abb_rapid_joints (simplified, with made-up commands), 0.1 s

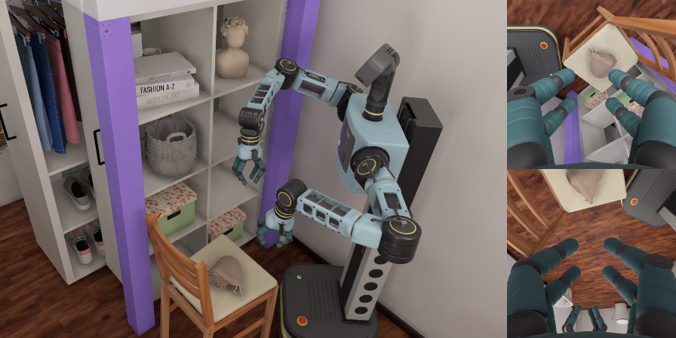R joints 106 12 -103 88 -67 69 46, 442 67 989, -5 24 -97, -91 -42 -6, 26, tips 19 -21 131, 19 21 131, -19 21 131, -19 -21 131. L joints 48 98 -50 136 -86 73 39, 357 308 954, 15 -15 -98, 99 2 15, 35, tips 19 26 131, 19 -25 131, -19 -25 131, -19 25 131. Torso joints 683. Camera 480 1270 1955, -3 -79 -61, -100 -2 9
T_ROB_R: MoveAbsJ [106.0,12.3,-102.7,88.3,-67.2,69.3,46.2], v10, fine, tool0;
T_ROB_R: g_MoveTo 25.8;
T_ROB_R: Set_thumb [18.6,-21.2,130.9];
T_ROB_R: Set_index [18.6,20.9,131.1];
T_ROB_R: Set_middle [-18.6,20.9,131.1];
T_ROB_R: Set_ring [-18.6,-20.9,131.1];
T_ROB_L: MoveAbsJ [47.6,98.1,-49.6,135.5,-86.1,72.8,39.5], v10, fine, tool0;
T_ROB_L: g_MoveTo 34.8;
T_ROB_L: Set_thumb [18.6,25.5,130.7];
T_ROB_L: Set_index [18.6,-25.5,131.3];
T_ROB_L: Set_middle [-18.6,-25.4,131.3];
T_ROB_L: Set_ring [-18.6,24.9,130.8];
Set_torso [682.9];

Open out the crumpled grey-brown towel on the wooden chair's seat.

T_ROB_R: MoveAbsJ [105.9,12.4,-102.9,88.4,-67.3,69.0,46.2], v150, fine, tool0;
T_ROB_R: Set_thumb [18.6,-21.2,130.2];
T_ROB_R: Set_index [18.6,21.1,131.5];
T_ROB_R: Set_middle [-18.6,21.1,131.5];
T_ROB_R: Set_ring [-18.6,-21.2,131.5];
T_ROB_L: MoveAbsJ [46.4,98.0,-48.8,135.6,-86.4,72.5,39.7], v150, fine, tool0;
T_ROB_L: g_MoveTo 35.2;
T_ROB_L: Set_thumb [18.6,24.8,131.3];
T_ROB_L: Set_index [18.6,-25.9,131.5];
T_ROB_L: Set_middle [-18.6,-25.9,131.5];
T_ROB_L: Set_ring [-18.6,25.9,131.5];
Set_torso [659.0];
